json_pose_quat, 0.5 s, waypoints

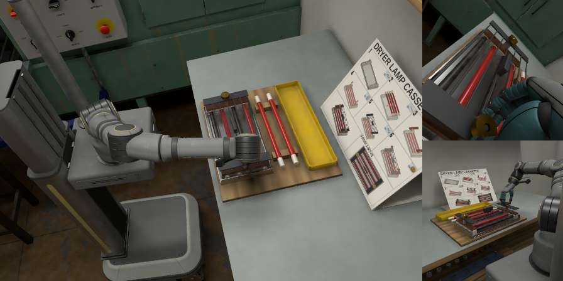R 490 -165 100, 1 0 -100, 4 100 0, 22, tips 15 21 105, 20 56 106, 5 56 104. Base. Camera 460 -816 1009, -6 63 -78, 99 -8 -13
{"arm": {"position": [0.490, -0.165, 0.100], "rotation": [0.005, 0.021, 1.000, 0.001], "gripper": 0.022, "thumb": [0.015, 0.021, 0.105], "index": [0.020, 0.056, 0.106], "middle": [0.005, 0.056, 0.104]}, "base": [0.000, 0.000, 0.000]}

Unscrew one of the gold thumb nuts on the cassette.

{"arm": {"position": [0.489, -0.164, 0.100], "rotation": [0.001, -0.083, 0.997, 0.002], "gripper": 0.029, "thumb": [0.015, 0.017, 0.105], "index": [0.020, 0.060, 0.105], "middle": [0.005, 0.059, 0.105]}}
